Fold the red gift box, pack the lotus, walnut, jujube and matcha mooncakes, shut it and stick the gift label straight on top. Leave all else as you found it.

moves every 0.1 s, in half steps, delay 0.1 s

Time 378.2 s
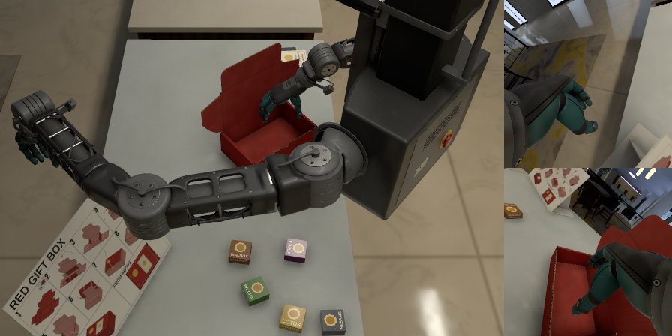C551 R523817557495600499402495481088t515495625i521599626m504598625r488599622e635758589 L377774480516598486574479436035t515478625i521428625m504428625r488427622e452725408

B500500501
B500500510
B500500526
B500500544
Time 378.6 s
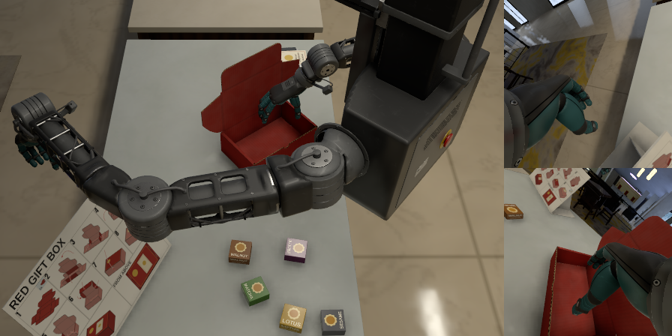C551 R522817556495600499402495479088t515495625i521599626m504598625r488599622e634758589 L377775477516598486575479437035t515478625i521428625m504428625r488427622e452725407

B500500557
B500500564
B500500565
B500500559
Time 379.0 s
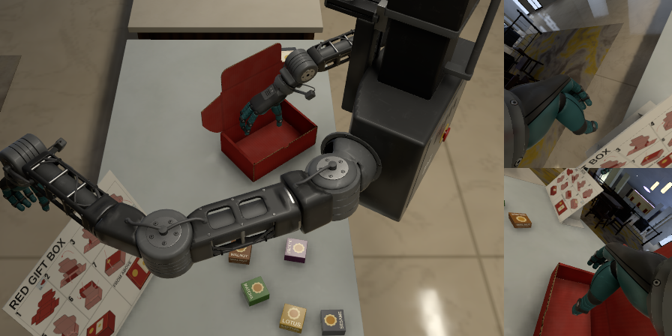C551 R507817545495600498407495463088t515495625i521599626m504598625r488599622e615758596 L378775442518598489584479451035t515478625i521428625m504428625r488427622e463725388

B500500547
B500500530
B500500512
hold
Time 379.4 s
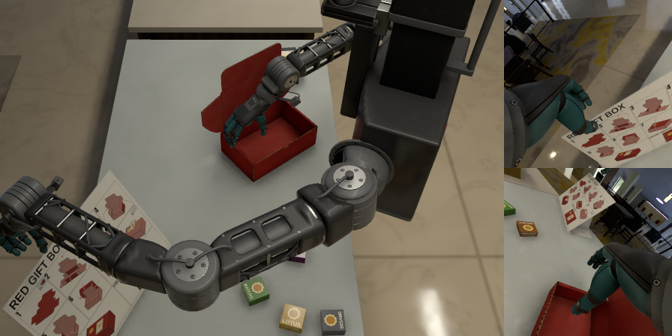C551 R498817535495600498413495452088t515495625i521599626m504598625r488599622e596758600 L382775418519598492590479461035t515478625i521428625m504428625r488427622e475725372

hold
hold
hold
L494520500500502500500t500501500i500499500m500499500r500499500
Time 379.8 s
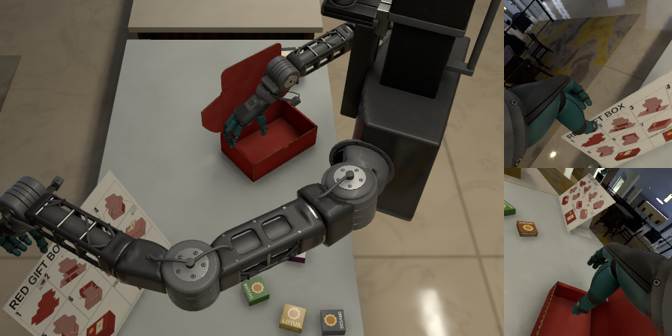C551 R498817536495600498413495452088t515495625i521599626m504598625r488599622e595758600 L382775419519598491590479461035t515478625i521428625m504428625r488427622e475725372

L489542500
L487556502500502500500i500499500
L490554502500502500500
L499550499
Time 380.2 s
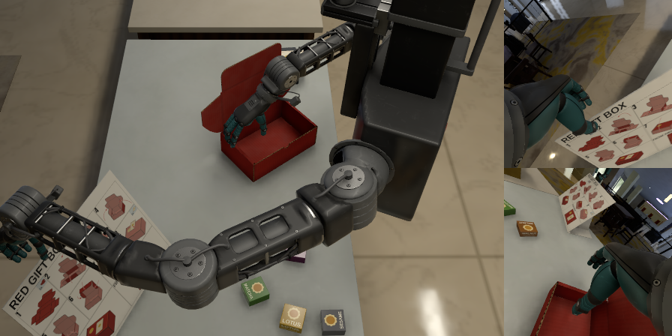C551 R498817536495600498413495452088t515495625i521599626m504598625r488599622e595758600 L380782419519598491589479460037t515479624i521427625m504427625r488426622e474728374

L507544496
L511538494
L513532495
L507518496
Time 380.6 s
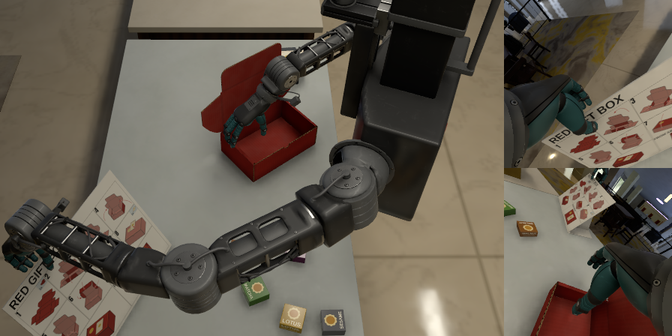C551 R498817536495600498413495452088t515495625i521599626m504598625r488599622e595758600 L381792418520598491589479459037t515479624i521427625m504427625r488426622e475732374

hold
hold
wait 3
L500498503
hold
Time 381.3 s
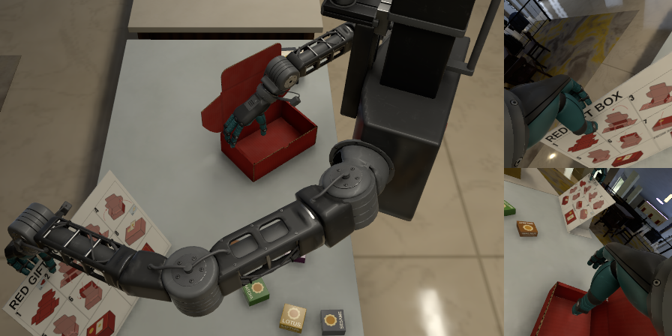C551 R498817536495600498413495452088t515495625i521599626m504598625r488599622e595758600 L382794418519598491589479459037t515479624i521427625m504427625r488426622e475732373

hold
hold
Lt500494500i500505500m500505500r500505500
hold
Lt500495500i500505500m500505500r500505500
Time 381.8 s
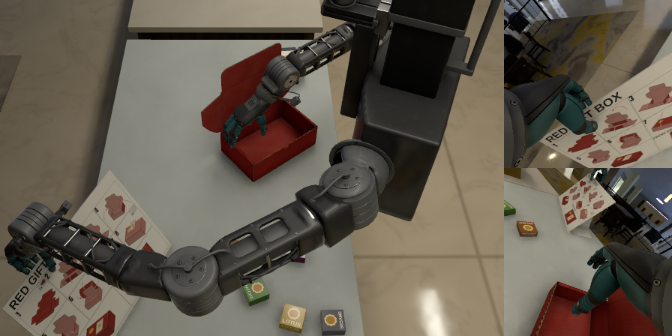C551 R498817536495600498413495452088t515495625i521599626m504598625r488599622e595758600 L382794418519598491589479459035t515478625i521428625m504428625r488427622e475732373

Lt500495500i500505500m500505500r500505500
Lt500496500i500505500m500505500r500505500
Lt500495500i500505500m500505500r500505500
Lt500496500i500505500m500505500r500505500
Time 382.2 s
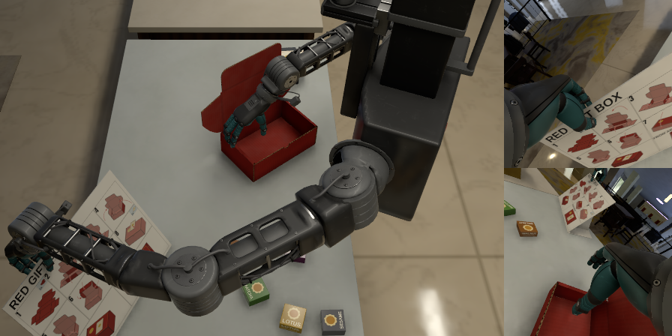C551 R498817536495600498413495452088t515495625i521599626m504598625r488599622e595758600 L382794418519598491589479459019t515470625i521436625m504436625r488435622e475732373

Lt500495500i500505500m500505500r500505500
Lt500495500i500506500m500505500r500505500
Lt500495500i500506500m500505500r500505500
Lt500500499i500506500m500505500r500505500
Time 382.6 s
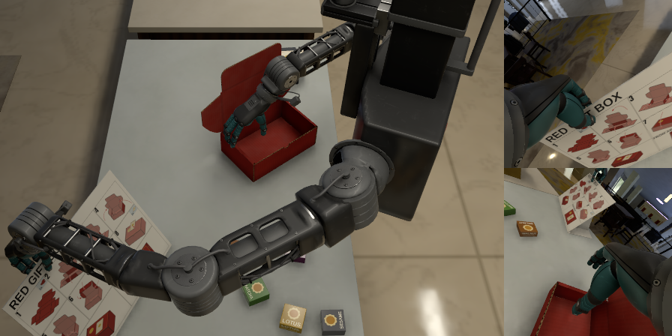C551 R498817536495600498413495452088t515495625i521599626m504598625r488599622e595758600 L382794418519598491589479459008t515466625i521443626m504443625r488442622e475732373

Li500506500m500505500r500506500
Lt500499500i500503500m500502500r500506500
Lt501493499i499503498m500500499r500503500
L501500499t501487497i499506497m500500499r500503499
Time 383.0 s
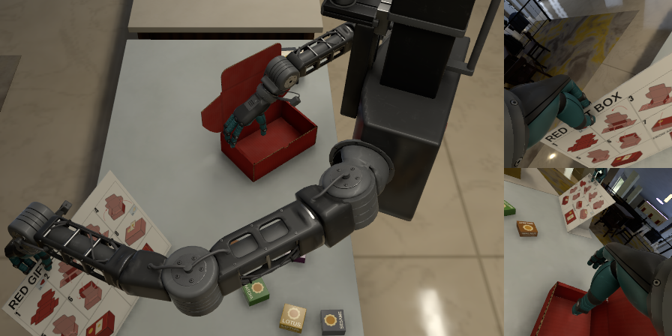C551 R498817536495600498413495452088t515495625i521599626m504598625r488599622e595758600 L382794418519598491589479459003t515466625i521448626m504447625r487448622e475732373

L505500494500498500500t502480493i499507496m500502498
L511500488500494500500i500507496r500502500
L518502481500488500500i500507496m500502499r501503499
L525504476501486501500i500507496
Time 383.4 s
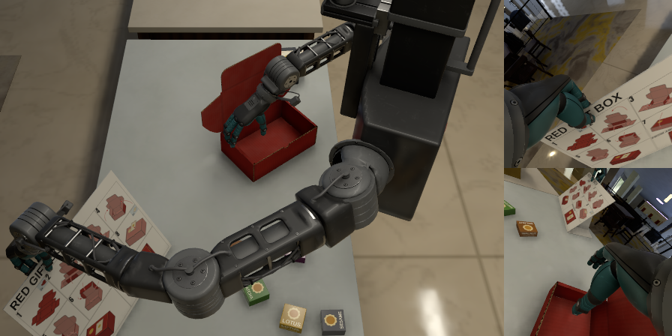C551 R498817536495600498413495452088t515495625i521599626m504598625r488599622e595758600 L383793417520598492590478462000t515464624i521449626m504448623r487449622e476732372

L530506476501484501500i499506496r501505498
L536506476500482500500
L539506476500482500500
L536500479501482501500e527484462
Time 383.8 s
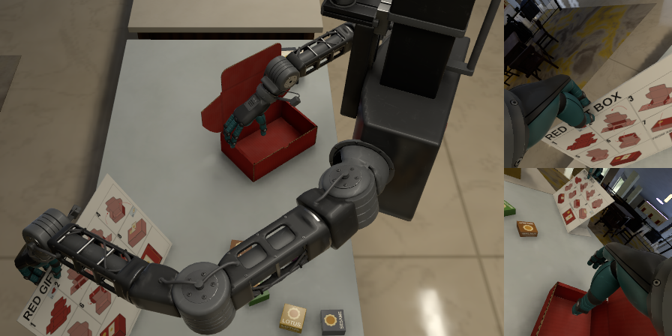C551 R498817536495600498413495452088t515495625i521599626m504598625r488599622e595758600 L390794412521598494594478473000t515462624i521449625m504448624r487448623e481731365

L536498479500480500500
L536498482500480500500t502485494m500503498r501507497
L533500485500482500500
L526498486500486500500
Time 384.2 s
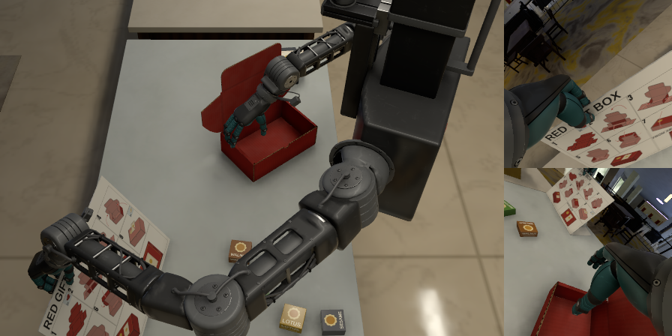C551 R498817536495600498413495452088t515495625i521599626m504598625r488599622e595758600 L397794408521598496596479484000t515462624i521448625m504447624r487448623e487729357

L519496491500490500500
L511498497
L504498498
L500498500500498500500
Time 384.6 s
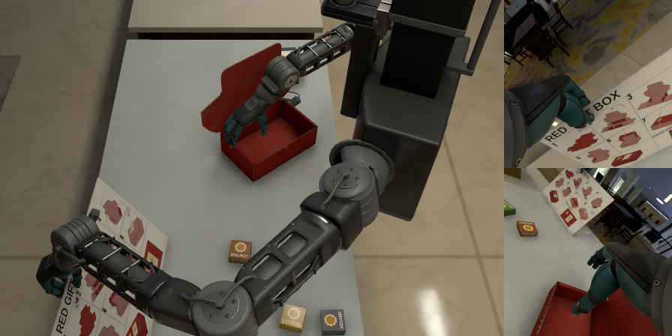C551 R498817536495600498413495452088t515495625i521599626m504598625r488599622e595758600 L402794406521598498597479491000t515462624i521448625m504447624r487448623e490728354

hold
hold
R509504461501492501500 Lt501493498i500504499m500502499r501504498
R520508420503486500500 Lt500499500i500500501m500501500r500501500
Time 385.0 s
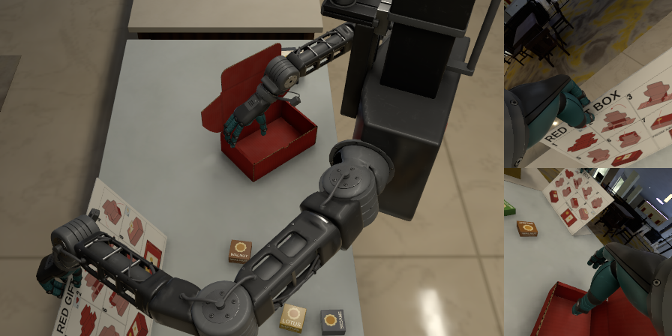C551 R498817536495600498413495452088t515495625i521599626m504598625r488599622e595758600 L402794406521598498597479492000t515462624i521448625m504447624r487449623e490728354

R529510390503482500500 Lt500502500i500498500m500498500r500498500
R530508380503478500500 Lt500504500i500495500m500495500r500496500
R532510371504476501500 Lt500510500i500487500m500488501r500485499
R535512363503474503500 Lt500515500i500483500m500486501r500478500
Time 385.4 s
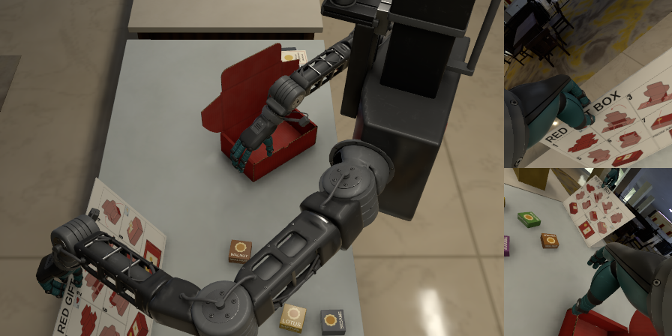C551 R504819515495600499420496441088t515495625i521599626m504598625r488599622e590767594 L401794406521598498597479492004t515465624i521446625m504445624r487446623e490728354

R537514360503474503500 L496494499t500511500i500486500m500487501r501485499
R537514360503474500500 L489488500i500493500
R535516363503476500500 L486478501
R533518364501476501500 L487468499
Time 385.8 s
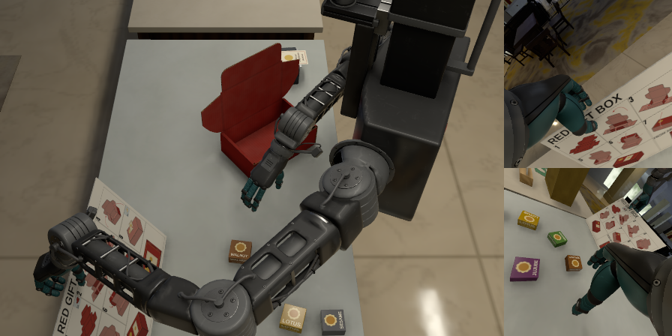C551 R512822482494600501434497425088t515495625i521599626m504598625r488599622e579781580 L400792406521598498597479492034t515478624i521429625m504429625r488427622e489728354

R536524361503474503500 L494452500
R536530359504474501500e451538400 L499440501
R537536354503474500500e454530394 L499434501
R537540354501474501500 L503440500500502500500
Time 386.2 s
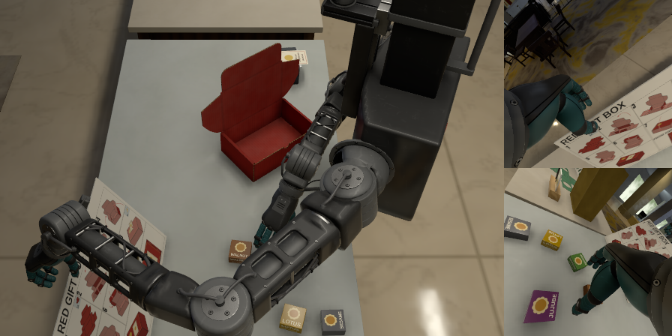C551 R520827453492600502449498414088t515495625i521599626m504598625r488599622e569792559 L399781406521598498597479492035t515478624i521429625m504428625r488427622e489726355

R537542360501474501500 L526458502500506503500
R536540367503474500500 L554476504502510507500
R534536381503478500500e495510394 L588486508502516510500
R529530401501482501500e528514403 L611488510503522514500
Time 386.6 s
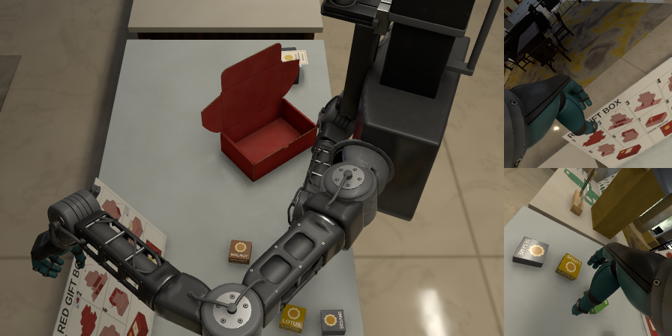C551 R527835423491599504467500406088t515495625i521599626m504598625r488599622e561795535 L406773407517599498598483487035t515478624i521429625m504428625r488427622e493724351

R518520443e530510441 L616492510503522514500
R506508481499496501500e515504481 L601494509503520511500
L557496509503512506500
L520498505
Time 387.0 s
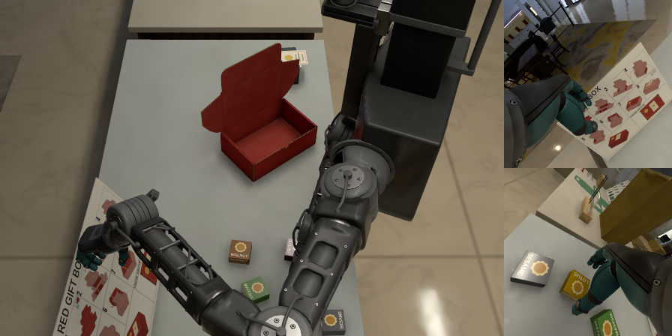C551 R530839413490599503473500404088t515495625i521599626m504598625r488599622e565797522 L426771408507600497596492473035t515478624i521429625m504428625r488427622e511720339

hold
hold
hold
hold
R502528489500498500500e511502488
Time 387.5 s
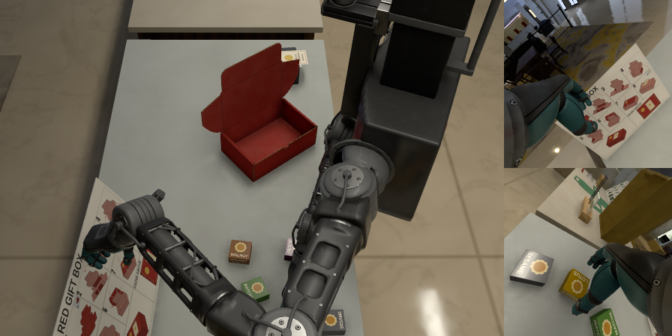C551 R530839413489599503473500404088t515495625i521599626m504598625r488599622e565797522 L429771409507600498596493472035t515478624i521429625m504428625r488427622e513720338

R505556480501494499500e529508472
R507562484e529508475
R503552494
R499536501
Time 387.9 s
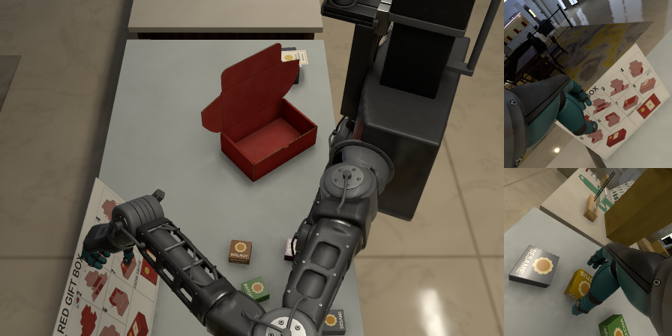C551 R531847410490599503475501403088t515495625i521599626m504598625r488599622e569798518 L429771409507600498596492472035t515478624i521429625m504428625r488427622e513720338

R499524501
R501512499
hold
R501506501500500500500
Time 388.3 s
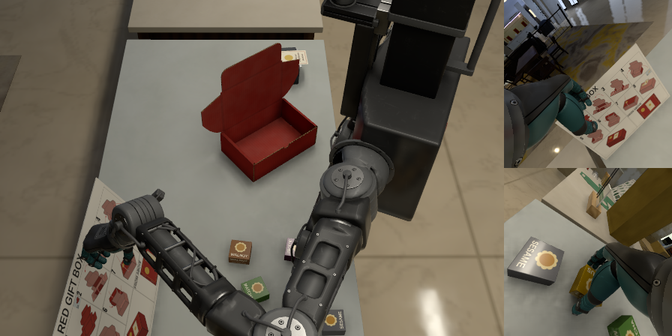C551 R531852410489599503475500403088t515495625i521598626m504598625r488599622e570798517 L429771409507600498596493472035t515478624i521429625m504428625r488427622e513720338

hold
hold
Rt500504500i501496500m500495500r500495500
hold
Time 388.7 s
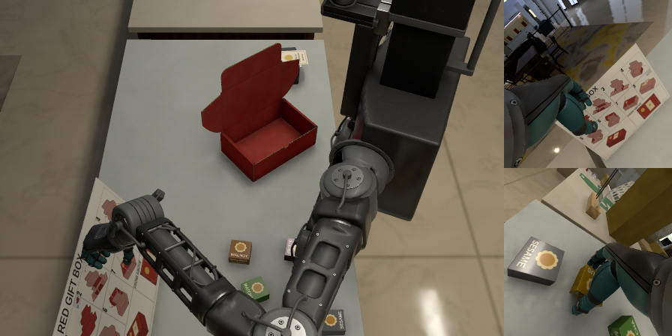C551 R531853410489599502475499403088t515495625i520598626m504598625r488599622e570799518 L429771409507600498596493472035t515478624i521429625m504428625r488427622e513720338

Rt500504500i501496500m500495500r500495500
R502504504t500504500i500494500m500495500r500495500
Rm500495500r500495500
Rt500504500i500493501m500495500r500495500
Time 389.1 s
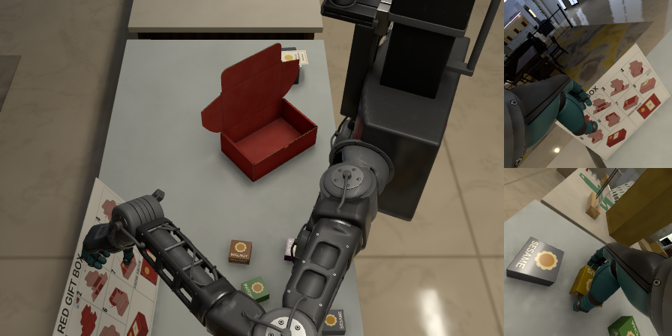C551 R531853410489599502475499403079t515500625i521596625m504592625r488592622e570799518 L429771409507600498596493472035t515478624i521429625m504428625r488427622e513720338

Rt500504500i500493501m500495500r500495500 L500500500
Rm500495500r500495500
Rt500504500m500495500r500495500
Rm500495500r500495500
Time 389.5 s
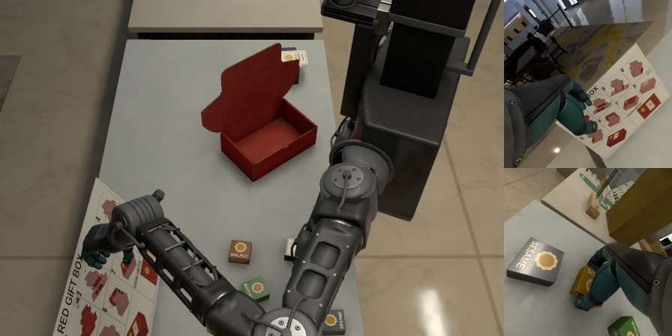C551 R531852410489599502475499403069t515504625i520593625m504585625r488585622e570799518 L429771409507600498596493472035t515478624i521429625m504428625r488427622e513720338

Rt500504500m500495500r500495500
Rt500504500m500495500r500495500
Rt500504500i501500500m500495500r500495500
Rt500504500m500495500r500495500
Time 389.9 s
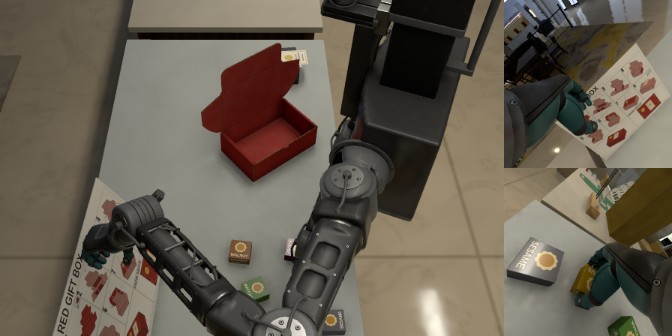C551 R531852410489599502475499403063t515508625i520592625m504579625r488579622e570799518 L429771409507600498596493472035t515478624i521429625m504428625r488427622e513720338

Rt500502500i500498500m500499500r500502500
Rt500508500i500494501r500504500
Rt500514499i500491501m500498499
Rt500514499i500490501m500496499r500500499
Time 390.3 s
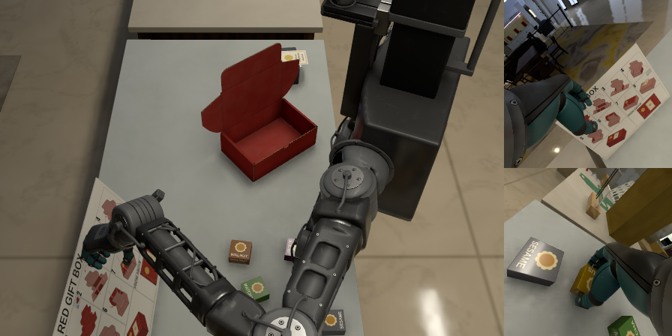C551 R531852410489599502475499403062t515508625i521593625m504579626r488579622e570799518 L429771409507600498596493472035t515478624i521429625m504428625r488427622e513720338

R502504504t500512499i500489500m500491498r500498500
R502492504t499511499m500488498
R502474504t499512499m501487498
R499450501t499513499i500496500m501487498r500497500
